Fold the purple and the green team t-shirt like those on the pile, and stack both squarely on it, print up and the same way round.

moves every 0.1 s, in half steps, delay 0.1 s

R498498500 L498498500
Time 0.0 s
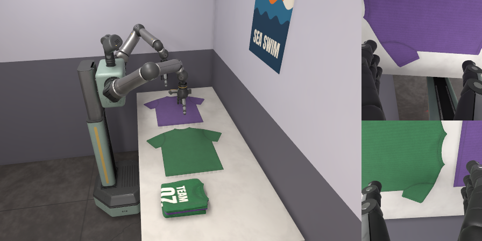C533 R504723642500600499485501599126t500425645i523574647m500574647r477574647e459633586 L467720744499600500515500401126t500576645i523426647m500426647r477426647e416628794

R498500498 L498500498
Re505498503 Le508496499
Re509492503 Le510492500
R498500500e510490502 L498500500e512488502
Re512488502 Le514486502
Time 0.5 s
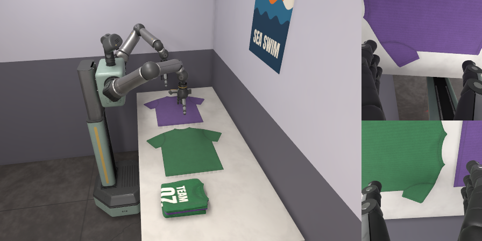C533 R504723642500600499485501599126t500425645i523574647m500574647r477574647e459632586 L468720744499600500515500401126t500576645i523426647m500426647r477426647e417627794

Re512484502 Le516482501
Re512482502 Le518480501
Re514480502 Le518478501
Re514480502 Le520478501
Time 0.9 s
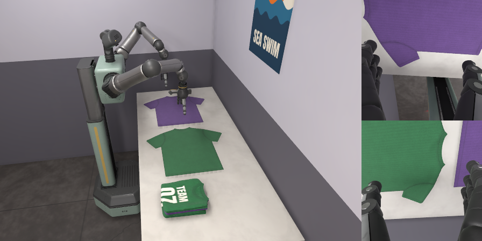C533 R504723642500600499485501599126t500425645i523574647m500574647r477574647e461628585 L468720744499600500515500401126t500576645i523426647m500426647r477426647e419623795

Re515482504 Le520478499
Re513484504 Le518482499
Re511484504 L498498500e516484499
R498496500e509486505 Le514486500
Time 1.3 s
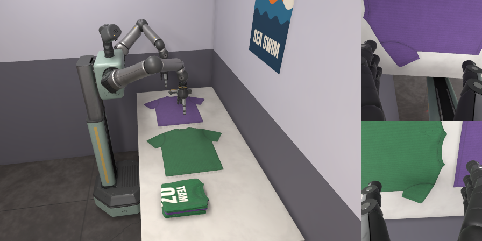C533 R504723642500600499485501599126t500425645i523574647m500574647r477574647e464624586 L467720744499600500515500401126t500576645i523426647m500426647r477426647e423618795

Re509492503 Le512490498
hold
hold
hold
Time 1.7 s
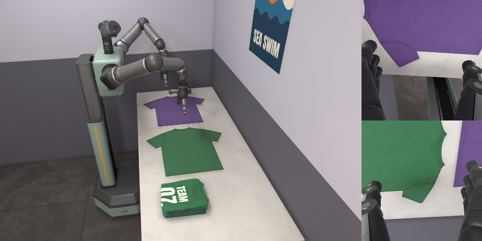C533 R504723642500600499485501599126t500425645i523574647m500574647r477574647e465621586 L467720744499600500515500401126t500576645i523426647m500426647r477426647e425616795

R498496498
hold
hold
R494500503500494500500 L496500501500494500500t500499500i500501500m500501500r500501500
R491502506500488500500t500504500i500496500m500496500r500496500 L492502501500488500500t500496500i500504500m500504500r500504500e506514509
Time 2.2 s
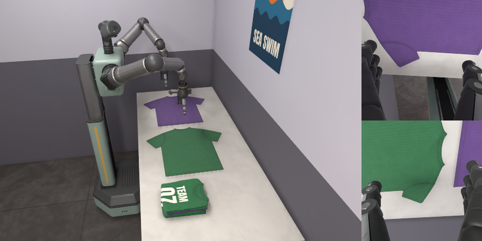C533 R504723642500600499485501599126t500425645i523574647m500574647r477574647e465621586 L467720744499600500515500401126t500576645i523426647m500426647r477426647e425616796

R487502508500484500500t500507500i500493500m500493500r500493500 L488504504500484500500t500492500i500508500m500508500r500508500e504520514
R485504510500482500500t500510500i500490500m500490500r500490500 L487508506500482500500t500490500i500510500m500510500r500510500e500520514
R482508513500480500500t500510500i500489500m500489500r500489500 L485510506500480500500t500489500i500511500m500511500r500511500e498518512
R480508515500480500500t500509500i500489500m500489500r500489500 L483512507500480500500t500491500i500511500m500511500r500511500
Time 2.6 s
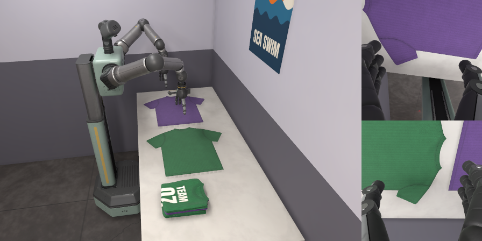C533 R502724644500600499474501597118t500431645i523567647m500567647r477567647e466621587 L466722745499600500526500403117t500569645i523434647m500434647r477434647e424619798

R476510518500478500500t500508499i500489499m500489499r500489499 L479514509500478500500t500492500i500511500m500511500r500511500
R475512522502476500500t500506499i500489499m500489499r500489499 L477516510500476500500t500494500i500511500m500511500r500511500
R473514522502476500500t500506500i500489500m500489500r500489500 L475518510500476500500t500494500i500511500m500511500r500511500
R469516523500474500500t500507500i500489500m500489500r500489500 L473522510502474500500t500493500i500511500m500511500r500511500
